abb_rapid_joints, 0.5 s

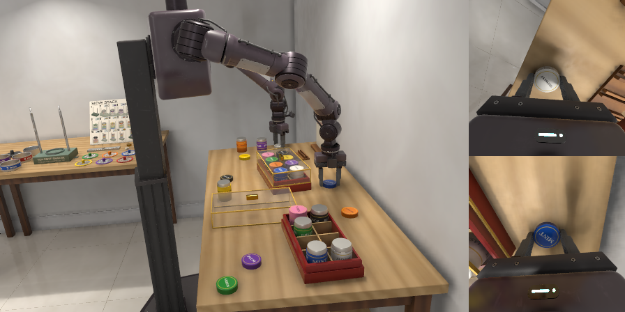R joints 71 8 -122 45 -52 9 62, 552 -126 14, 0 0 -100, 96 -27 0, 53. L joints 72 34 -125 46 -45 17 -53, 540 393 14, 0 0 -100, 23 -97 0, 53. Torso joints 877. Base. Camera -82 -1329 613, 20 92 -33, 97 -24 -7
T_ROB_R: MoveAbsJ [71.0,7.7,-122.1,45.2,-51.6,8.8,61.6], vmax, fine, tool0;
T_ROB_R: g_MoveTo 52.7;
T_ROB_L: MoveAbsJ [71.5,34.2,-125.1,45.8,-44.6,16.7,-52.8], vmax, fine, tool0;
T_ROB_L: g_MoveTo 52.6;
Set_torso [877.2];
Set_base [0.0,0.0,0.0];

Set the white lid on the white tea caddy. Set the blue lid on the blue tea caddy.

T_ROB_R: MoveAbsJ [75.9,11.8,-121.8,54.1,-53.6,7.6,58.6], vmax, fine, tool0;
T_ROB_R: g_MoveTo 43.0;
T_ROB_L: MoveAbsJ [75.5,37.2,-122.9,54.0,-48.5,12.6,-48.6], vmax, fine, tool0;
T_ROB_L: g_MoveTo 43.0;
Set_base [0.0,-0.1,0.0];
